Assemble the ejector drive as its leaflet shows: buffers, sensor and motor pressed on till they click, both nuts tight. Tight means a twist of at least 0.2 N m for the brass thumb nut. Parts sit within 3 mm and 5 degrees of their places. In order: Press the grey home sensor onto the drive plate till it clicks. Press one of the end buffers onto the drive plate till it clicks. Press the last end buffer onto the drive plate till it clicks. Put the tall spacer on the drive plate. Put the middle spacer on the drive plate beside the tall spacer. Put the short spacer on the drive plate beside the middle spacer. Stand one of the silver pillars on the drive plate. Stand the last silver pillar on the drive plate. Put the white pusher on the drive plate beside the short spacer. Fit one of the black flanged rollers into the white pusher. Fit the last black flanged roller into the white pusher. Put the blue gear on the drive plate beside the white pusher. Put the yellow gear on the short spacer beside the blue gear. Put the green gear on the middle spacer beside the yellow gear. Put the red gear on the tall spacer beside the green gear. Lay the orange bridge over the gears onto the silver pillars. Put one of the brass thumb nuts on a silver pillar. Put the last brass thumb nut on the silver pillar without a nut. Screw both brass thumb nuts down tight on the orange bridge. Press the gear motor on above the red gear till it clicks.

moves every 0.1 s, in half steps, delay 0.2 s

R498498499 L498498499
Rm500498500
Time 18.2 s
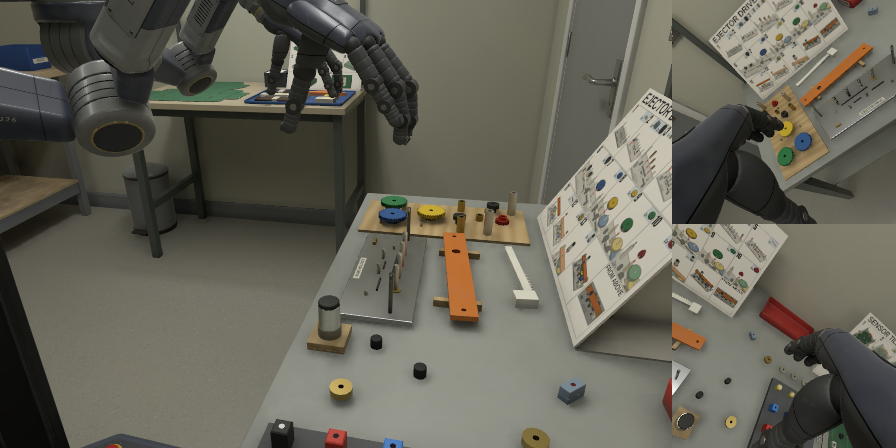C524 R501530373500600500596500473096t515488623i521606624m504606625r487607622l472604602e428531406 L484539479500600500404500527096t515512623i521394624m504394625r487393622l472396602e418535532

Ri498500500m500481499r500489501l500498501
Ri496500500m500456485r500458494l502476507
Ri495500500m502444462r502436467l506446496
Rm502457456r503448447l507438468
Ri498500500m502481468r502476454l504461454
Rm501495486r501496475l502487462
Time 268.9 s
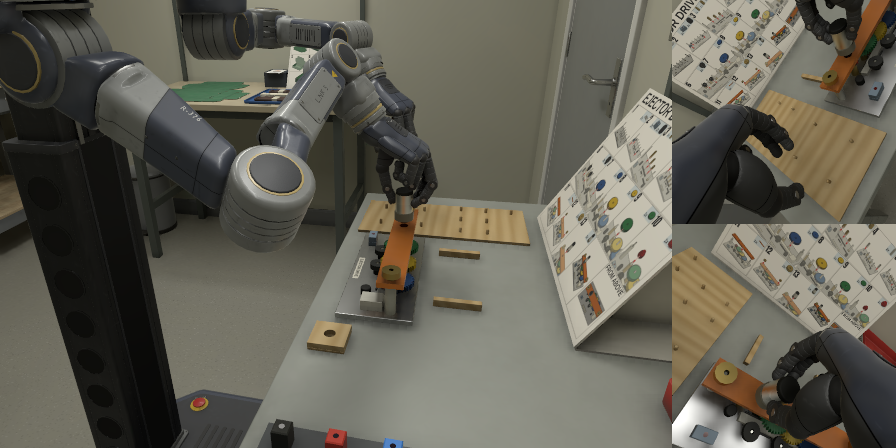C524 R526578443501600500597500476021t515528624i524564625m505566625r490543556l478542551e479551377 L525572497500600499428500570037t514479625i524427626m506427625r490460566l478461559e456518576

R498508499
R498508499
hold
R498500499
hold
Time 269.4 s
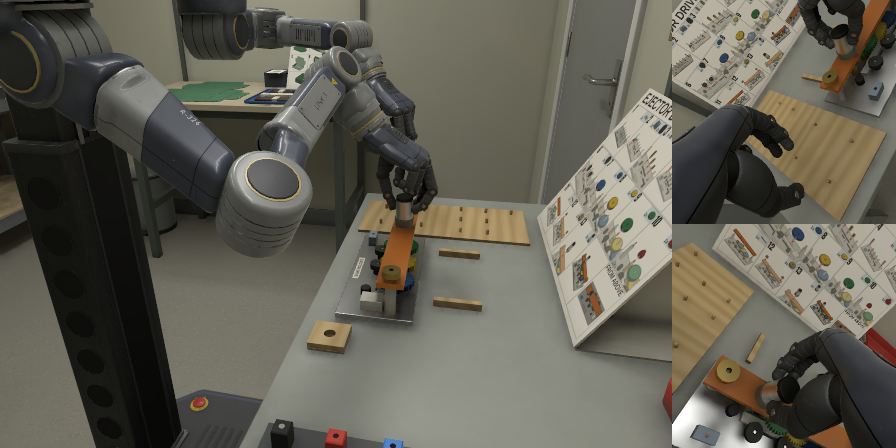C524 R527580443501600500597499476021t515528624i524564625m505566625r490543556l478542551e478553377 L525572497500600499428500570037t514479625i524427626m506427625r490460566l478461559e456518576

hold
R498500499t502528490i498486496m500487495r500500501l500500501
R498504499t504535485i498482494m500483493
R495508497t504536484i497482493m500483492
R495514497t504536484i497481493m500482492r500501500l501500500
R495520497
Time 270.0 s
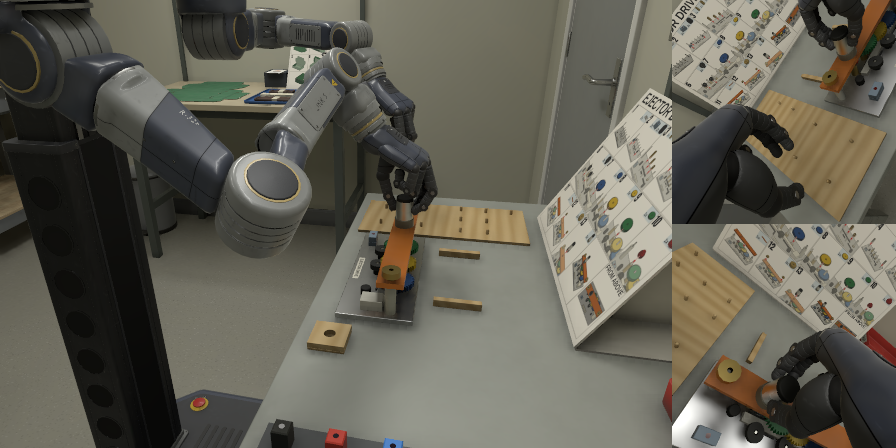C524 R526581443501600501597499476020t515530623i524563625m506565624r490543556l478542552e477553377 L524572497500600499428500570037t514479625i524427626m506427625r490460566l478461559e456518576

R493524498
R493526498
R493526498
hold
hold
R495514497
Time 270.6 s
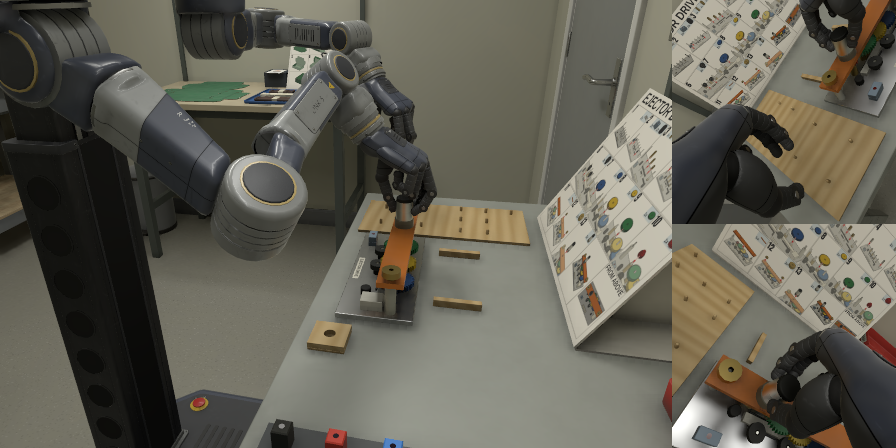C524 R526581443502600501597498476020t515530623i525563625m507566624r490543556l478542551e477554377 L524572497500600499428500570037t514479625i524427626m506427625r490460566l478461559e456518576

R497502497e506494498
R499498496e506490498
R497494497
R497494497
R497494497
hold
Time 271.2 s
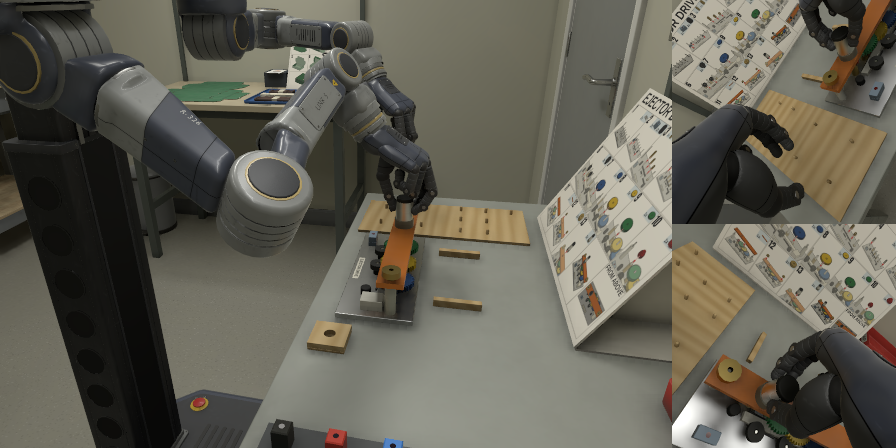C524 R526581443500600500597500476020t515530624i525563625m507566625r490543556l478542551e478552377 L525572497500600499428500569037t514479625i524427626m506427625r490460566l478461559e456518576

hold
R497496497t502519494i498490497m499491497
Rt499500500i500499500m500499500
Rt500499500i500501500m500501500
Rt500498500i500503500m500503500
Rt500497499i500504499m500504499
R498492499t500493500i499508500m500507500r500499502l500499501
R495472497i499507500m500505500r500500504l500500503
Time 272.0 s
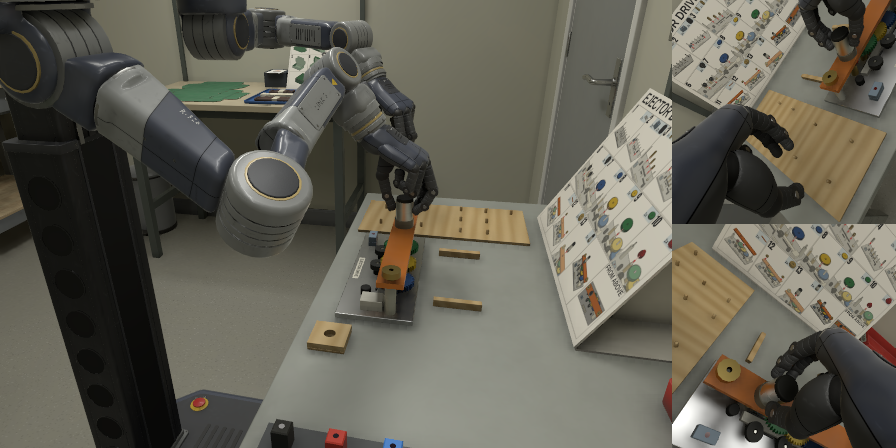C524 R526580443501600500597499476028t515526624i525567625m507570625r490543556l478542551e478552377 L525572497500600500428500570037t514479625i524427626m506427625r490460566l478461559e456518576

R488450493r500498506l500499504
R465436479t500492500i499507500m500506500r500499503
R440436463r500497504l501497504e501478473
R426448451r500498503l501498503e498464451
R421464448l501499503e494456441
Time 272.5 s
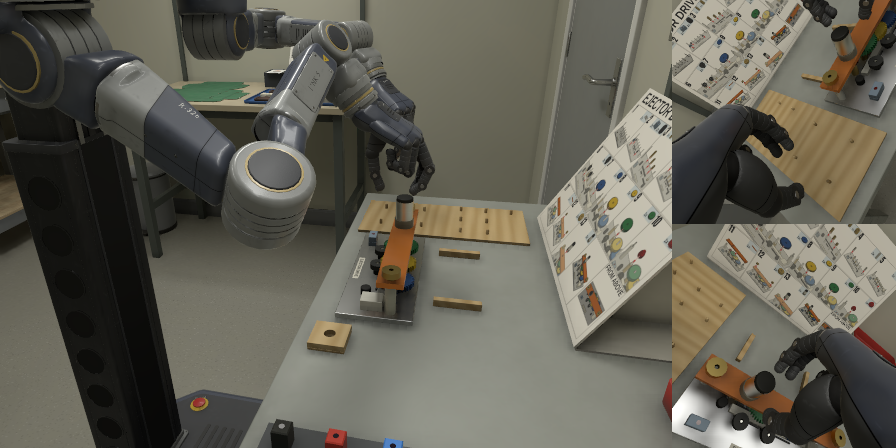C524 R519567439501600500597499476046t515516624i524577626m507578625r490541562l478540556e479548374 L525572497500600499428500570037t514479625i524427626m506427625r490460566l478461559e456518576

R436488458r500500502l500500502e491458446
R459504474e491468463
R480506489r500501501e495484481
hold
hold
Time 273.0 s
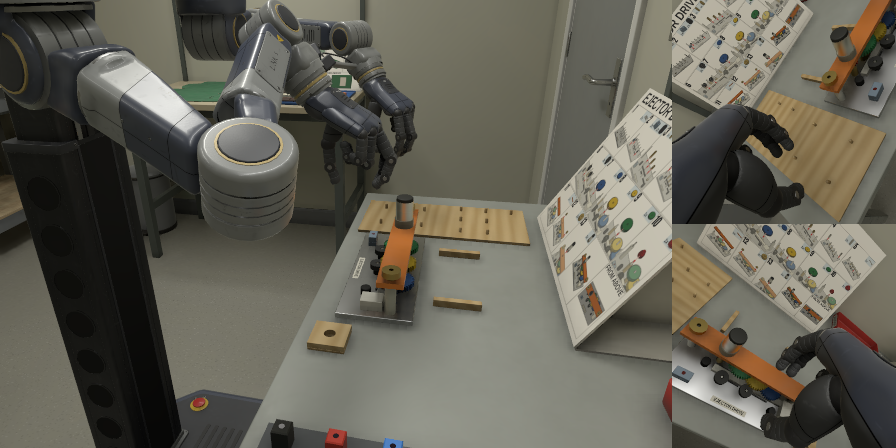C524 R506563430501600500597499476050t515514624i524579626m507579625r490540565l479539559e477539362 L525572497500600500428500570037t514479625i524427626m506427625r490460566l478461559e456518576

hold
hold
hold
hold
hold
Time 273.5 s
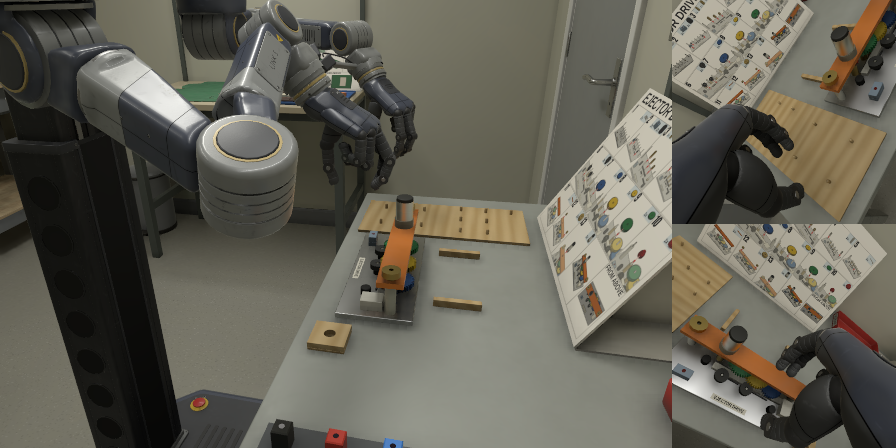C524 R506564430501600500597499476050t515514624i524579626m507579625r490540566l479539559e477539362 L525572497500600500428500570037t514479625i524427626m506427625r490460566l478461559e456518576

hold
hold
hold
hold
hold
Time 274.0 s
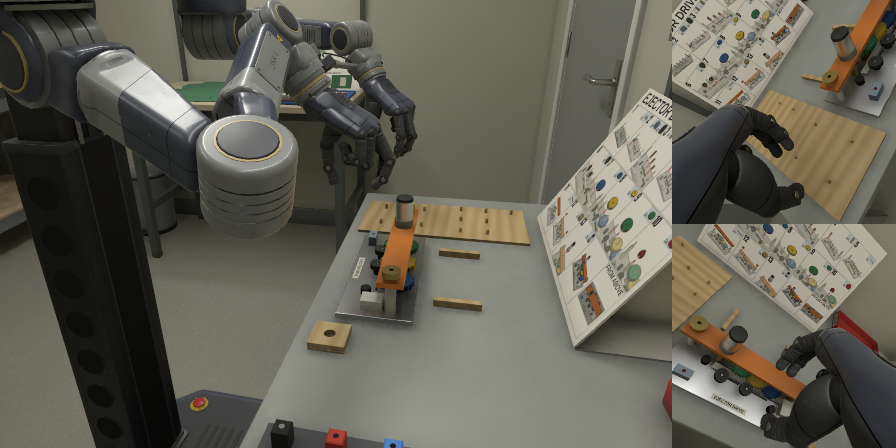C524 R506564430501600500597499476050t515514624i524579626m507579625r490540566l479539559e477539362 L525572497500600500428500570037t514479625i524427626m506427625r490460566l478461559e456518576

done
